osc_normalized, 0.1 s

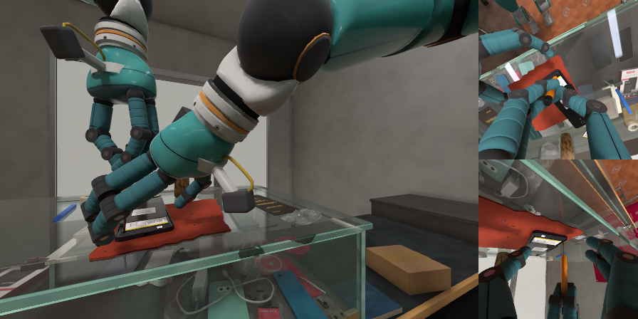R 429 -8 46, 56 46 -69, -63 77 0, 85, tips 0 -51 145, 12 51 147, -12 51 147. L 460 32 108, -1 0 -100, 50 87 0, 0, tips 0 3 143, 12 -6 145, -12 -5 145. Base. Head -22 0. Camera 191 -34 113, 92 -38 0, -38 -92 0

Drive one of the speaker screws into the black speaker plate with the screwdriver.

[0.000, 0.000, 0.000, 0.000, 0.000, 0.000, -0.35, 0.000, 0.000, 0.000, 0.000, 0.000, 0.000, 0.000, 0.000, 0.000, 0.000, 0.000, 0.000, 0.000, 0.000, 0.000, 1.00, 0.000, 0.000, 0.000, 0.000, 0.000, 0.000, 0.000, 0.000, 0.000, 0.000, 0.000, 0.000, 0.000, 0.000]
